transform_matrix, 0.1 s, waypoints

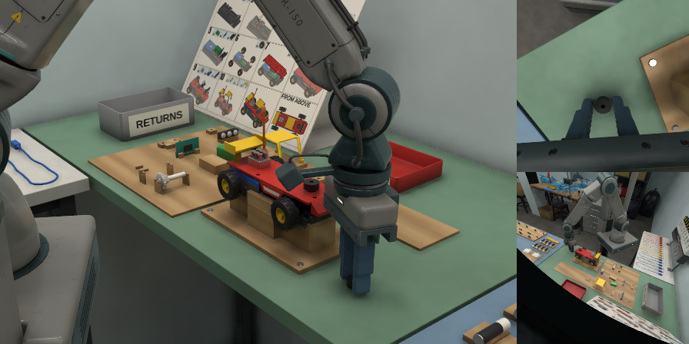R -5 -461 12, 0 1 -100, 98 18 0, 27. Base. Camera -752 -260 476, 92 -10 -39, -11 -99 -1
matrix: -0.179 0.984 0.000 -0.005 0.984 0.179 0.007 -0.461 0.007 0.001 -1.000 0.012; gripper: 0.027
base: 0.000 0.000 0.000

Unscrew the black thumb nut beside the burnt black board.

matrix: -0.101 0.995 0.001 -0.003 0.995 0.101 0.007 -0.459 0.007 0.001 -1.000 0.041
